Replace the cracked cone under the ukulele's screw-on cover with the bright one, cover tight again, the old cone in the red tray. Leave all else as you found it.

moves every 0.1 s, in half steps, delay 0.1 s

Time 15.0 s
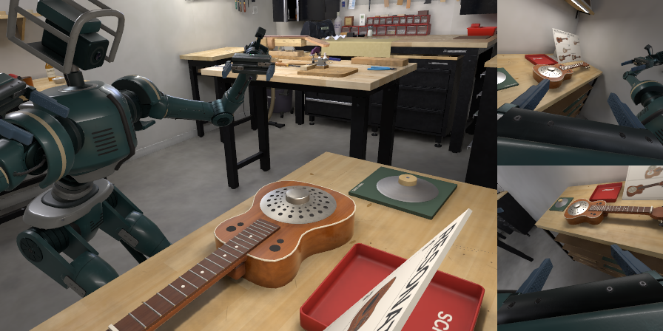C524 R405545411584555498490512401110e344574367 L496544498484515403402490515110e468592585

hold
B504499500
B513496500
B526492500
B539488499
B549486499
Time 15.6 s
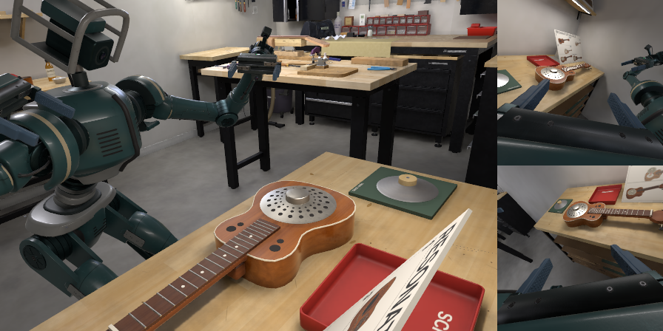C524 R411545407584555498490512401110e349574364 L502544494484515402402490515110e472592582

B556484499
B560482499
B560482499
B557483499
B551485499
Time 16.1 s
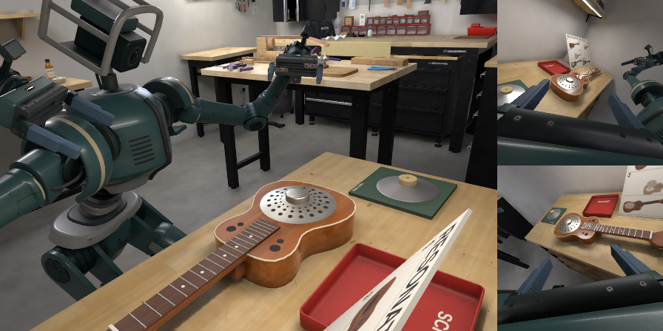C524 R438545389584555498490512401110e374574347 L529545475483515403402490515110e498592564

B542488500
B531491500
B518495500
hold
hold
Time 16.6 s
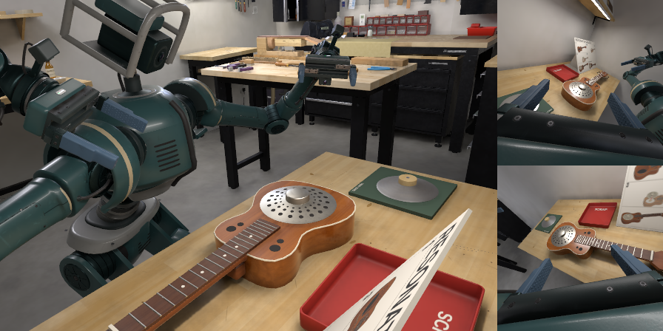C524 R453545379584555498490512401110e391574335 L545545465483515403402490516110e516592552

hold
hold
hold
hold
R510504498 L494506484502500496500
R522508494500500502483 L488512464504502488490
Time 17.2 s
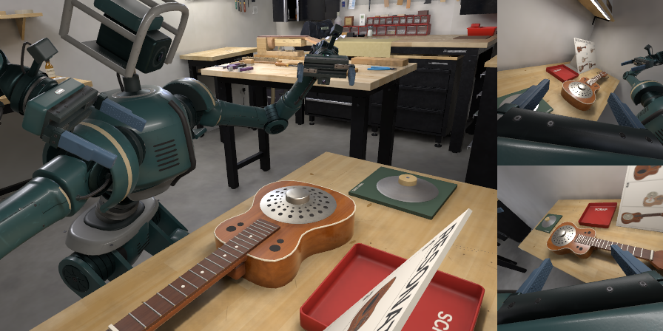C524 R452545379584555498490512401110e391574335 L544544466483515403402490515110e516592553

R536514490502498506500 L478522442512506468500
R546518488502494510460 L472530426522510446477
R554528488502494514464 L468536414532516428500
R558536490502494516460 L464538412540526420482
R560542492500492516460 L464538416544534420500
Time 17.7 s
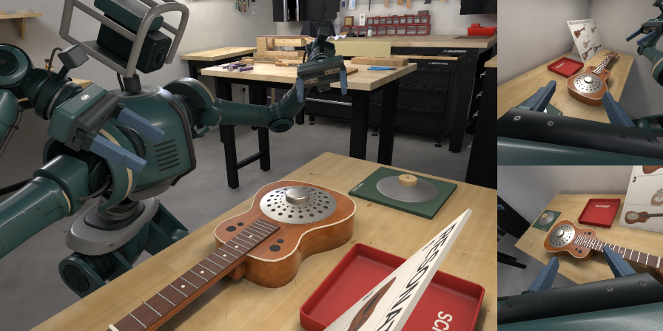C524 R463550377579561501492513401079e392573335 L538551449485536408406523524084e522587543

R558544492498492514460 L468536420546540426492
R556546494498494514460 L468536422550548432500
R554546496496496512462 L470536424554552440500
R554548496492496512500 L468536424556558446500
R554550496490496510500 L468538424558562454500e478410372
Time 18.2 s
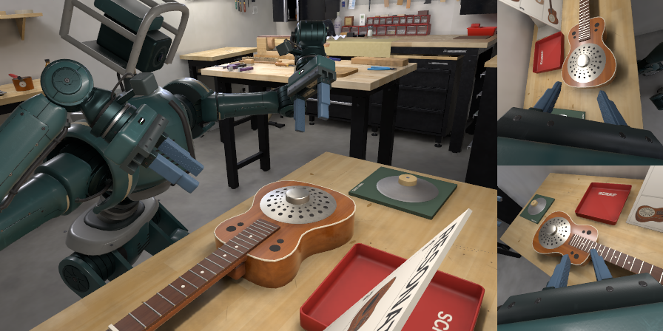C524 R478562375570572504496510401034e394568334 L529561428492579439455551573068e529566517

R554550494490496508500 L468542420560566464500e456396368
R550550494490498506500 L468544418562566474500e430394362
R540546496492498502500 L474542430550554484500e424426374
R530540498494498500500 L482540444536538492500e428460396
R516528498496500500500 L490534466518520498500e456484442
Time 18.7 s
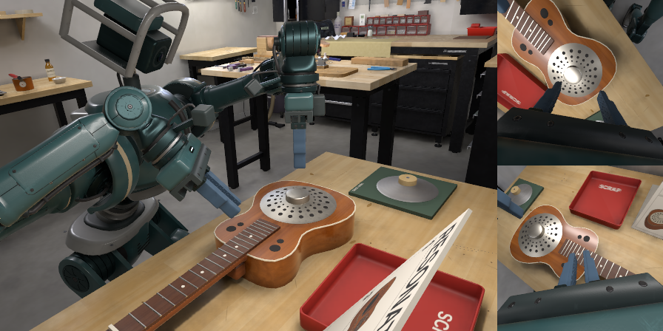C524 R492575373564577500498502400014e400562333 L521572407499600492518508598068e515542482

R508516500 L494524482e484496480
R502508502 L498512494
L500506498
L500502498
hold
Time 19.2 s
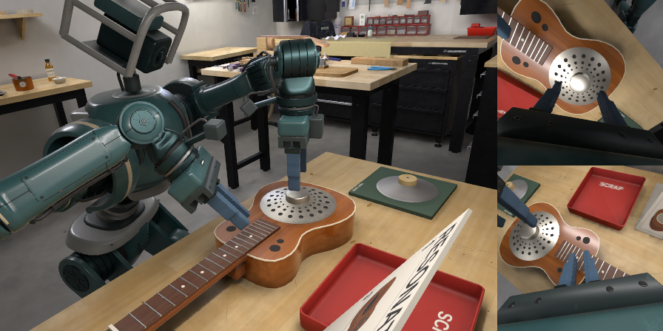C524 R494579373564577499498500400014e400562333 L519577402500600500527500596068e509540474

hold
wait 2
R502516498 L500516500
R504530498 L500534502500500500489
R506536500 L500540502
R506532502 L500534500500500500485
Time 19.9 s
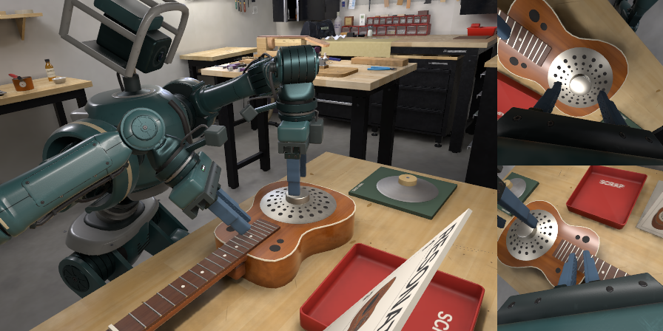C524 R494583373564577499498500400014e400563333 L519581402500600500527500596067e510542475

R504524500 L500524500
R502512500 L500514500
R500508500
hold
L502500500500500500481
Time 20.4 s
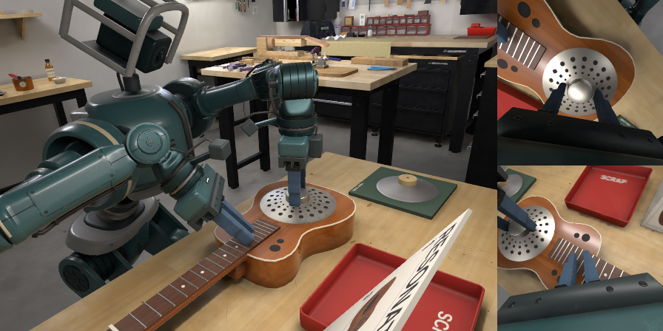C524 R495587373565576499498500400014e399564333 L519586402500600500527500596052e512545476

hold
hold
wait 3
L502510500
L500518500500498500500
L502520500500486500500
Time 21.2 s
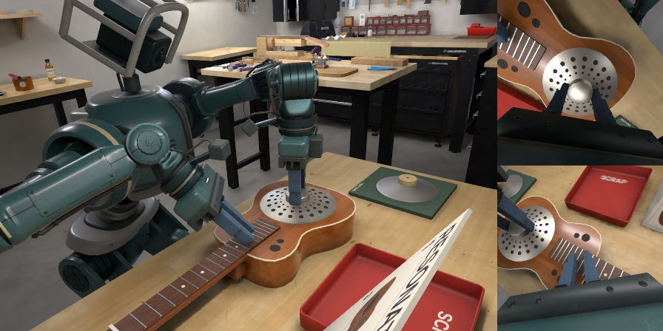C524 R495587373565576499498500400014e399564333 L519587402500600500527500596044e512545476

L502522500500470500500
L502522500502448500500
L502520500502426502500
L502518500502406502500
L502518500502392502500
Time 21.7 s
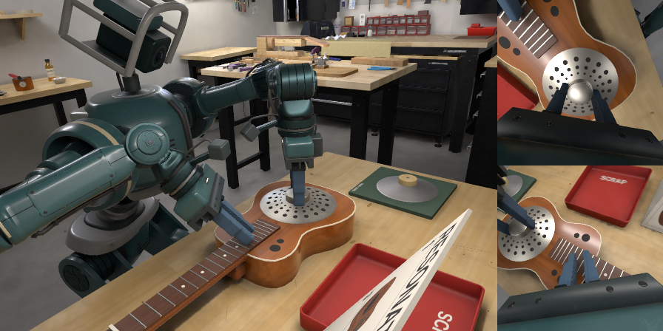C524 R495587373565576498498500400014e399564333 L519587402501600499501501600044e512544476

L502514500502388502500
L502510500502388502500
L502506500502390502500
L502502500502390502500
L502502500502390502500
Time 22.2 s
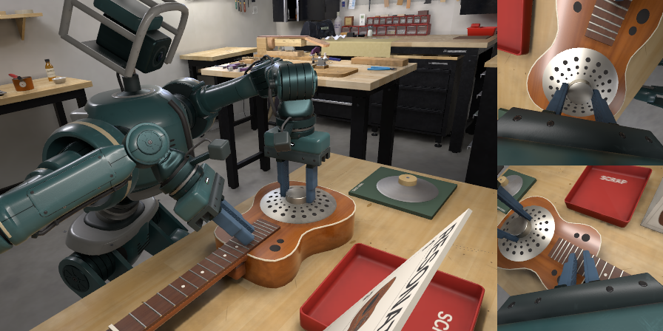C524 R495587373565576499498500400014e399564333 L519587402501600499412501548044e511542477

L502502500502388502500
L502502500500388502500
L502502500500388502500
L502502500500388502500e492484502
L502502500500388502500
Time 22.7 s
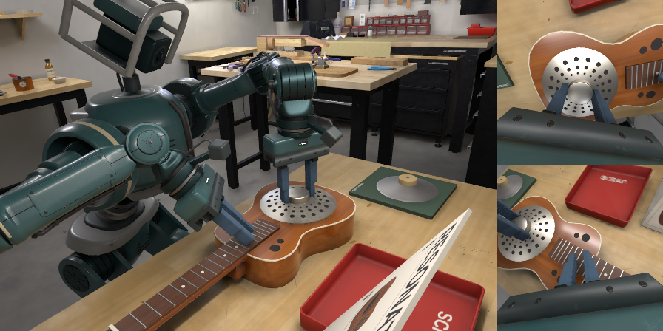C524 R495587373565576499498500400014e399564333 L519587402501600500413501451044e510539476

L502502500498388502500
L502502500498388502500
L502502500498388500500
L502502500498388500500
L502502500498388500500
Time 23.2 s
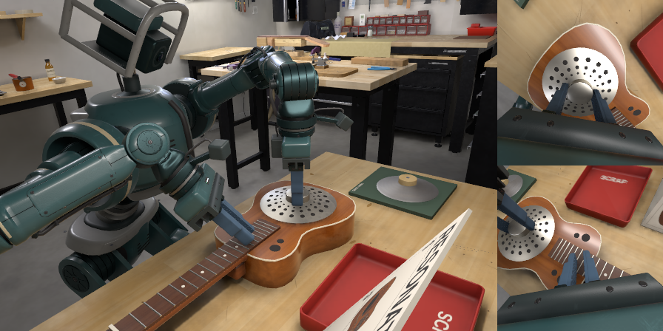C524 R495587373565576499498500400014e399564333 L519587402500600500496500400044e508535476

L502502500498390500500
L502502500500390500500
L502502500500394500500
L502502500500412500500
L502502500500438500510
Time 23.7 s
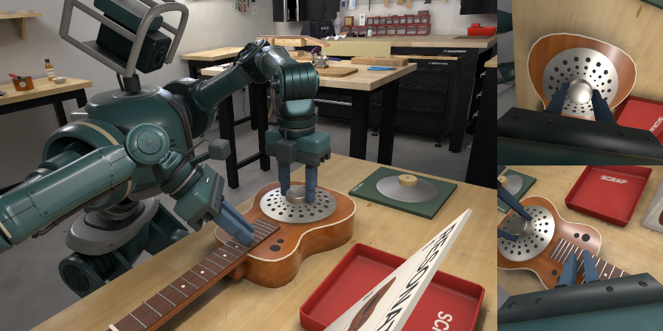C524 R495587373565576499498500400014e399564333 L519587402500600500583500444044e506532476

L502502500500466500508
hold
hold
hold
hold
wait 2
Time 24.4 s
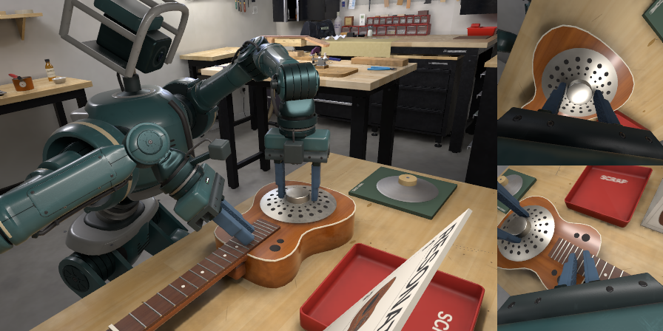C524 R495587373565576499498500400014e399564333 L519587402500600499596500470052e505531476

L498502498
hold
L500502500
hold
hold
L500498500500504500500
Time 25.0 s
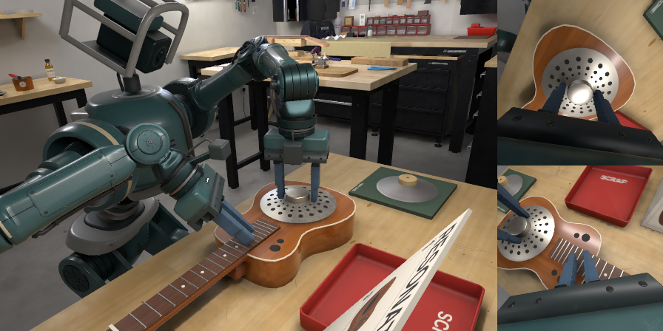C524 R495587373565576499498500400014e399564333 L519587402500600499595500470052e505531476

L500496500500512500500
L500498498500536500500
L502500498500566500500
L502502498500590498500
L500500500500602498500
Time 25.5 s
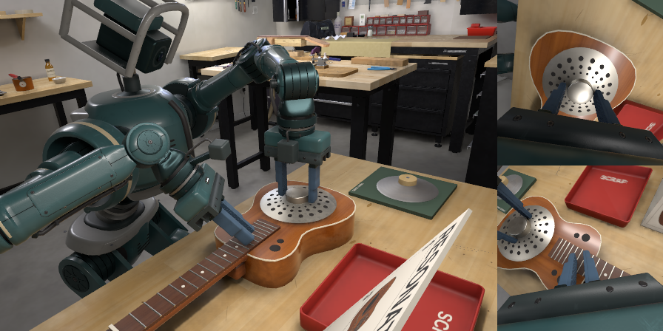C524 R495587373565576499498500400014e399564333 L519586402500600499579500439052e506532476

L500500500500610500500
L502500500500612500500
L502500500500612500500
L500502500500612500500e504508498
L500502498500610500500
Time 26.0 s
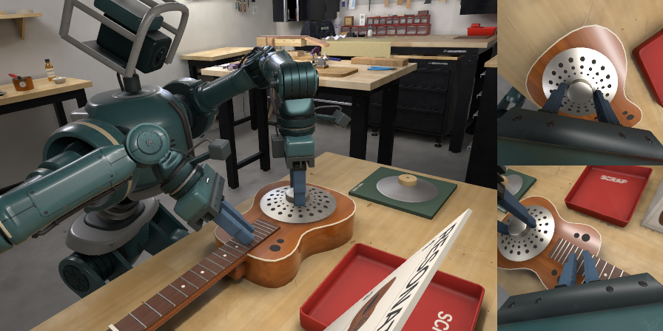C524 R495587373565576499498500400014e399564333 L519586402500600499490499400052e508536476

L500500498500612498500
L500500500500610500500
L500500500500610500500
L500502500500612500500
L500502500500612500500
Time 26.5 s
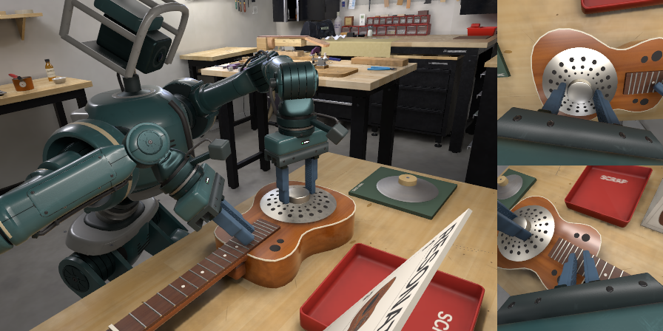C524 R495587373565576499498500400014e399564333 L519586402500600500410500457052e510539476

L500500498500612500500
L500500498500610500500
L500502498500610500500
L502500500500612500500
L502500500500610500500
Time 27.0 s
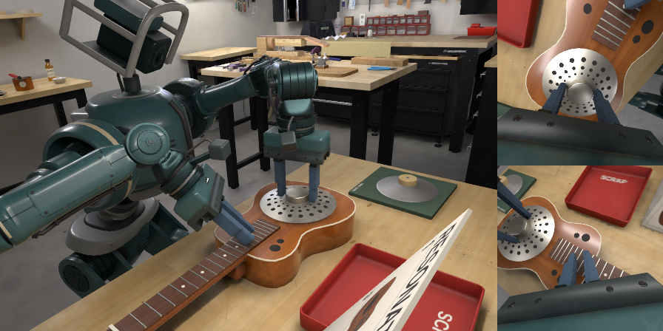C524 R495587373565576499498500400014e399564333 L519586402500600500417500555052e511542476

L500500500500610500500
L500502500500612500500
L500502500500612500500
L500500498500610500500
L500500498500606500500
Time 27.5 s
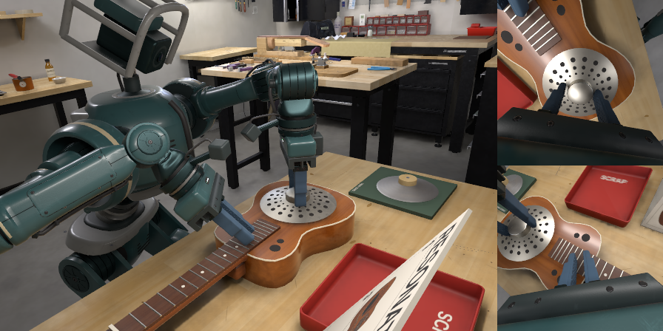C524 R495587373565576499498500400014e399564333 L519587402500600500504500600052e512545476

L500500498500584500500
L502502500500558500500
L500502500500530500500
L500500500
hold
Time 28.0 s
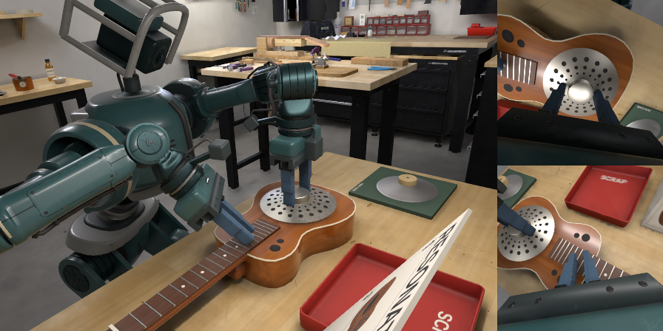C524 R495587373565576499498500400014e399564333 L519587402500600500557500582052e512546475

L502500500500498500482
hold
hold
hold
L500500498500496500500
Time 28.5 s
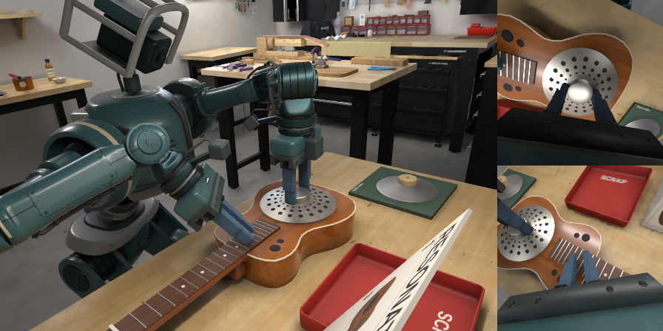C524 R495587373565576499498500400014e399564333 L519586402500600500557500582044e512546475

L500500498500474500500
L500500498500446500500
L500500498500418500500
L500500498500398500500
L500500498500390500500e496486502
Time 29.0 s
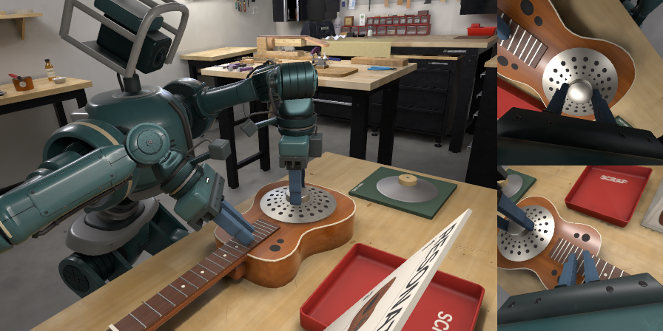C524 R495587373565576499498500400014e399564333 L519586402500600500514500599044e512546475

L500500498500390500500
L500500498500388500500
L500500498500388500500
L500500498500390500500
L500500498500390500500
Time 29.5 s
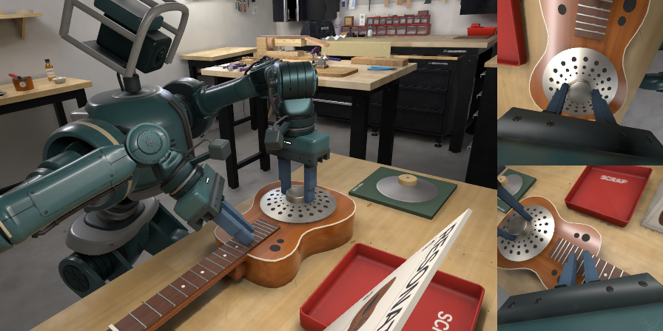C524 R495587373565576499498500400014e399564333 L519586402500600500422500563044e511543476

L500500498498388500500
L500500498498388500500
L500500498500388500500
L500500498500388500500
L500500498500388500500
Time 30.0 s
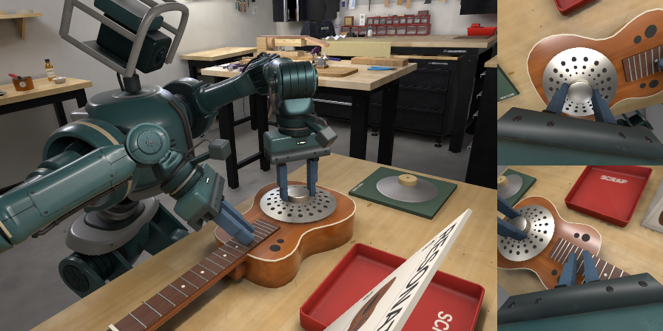C524 R495587373565576499498500400014e399564333 L519586402500600500406500465044e510540476

L500502498500388500500e492484502
L500502498500390500500
L500502498500388500500
L500502498500388500500
L500502498498388500500
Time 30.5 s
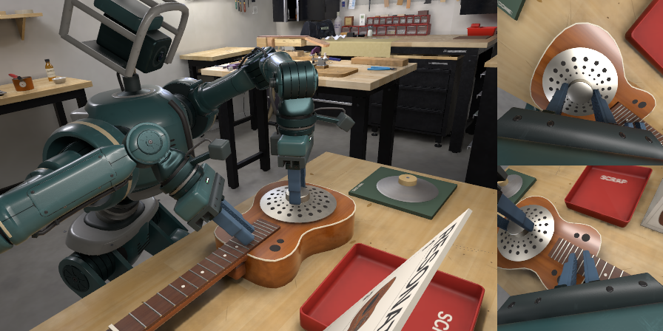C524 R495587373565576499498500400013e399564333 L519586402500600500472500404044e508536476

L500502498498388500500
L500502498498390500500
L500502498498390500500
L500502498498392500500
L500502498498408500500
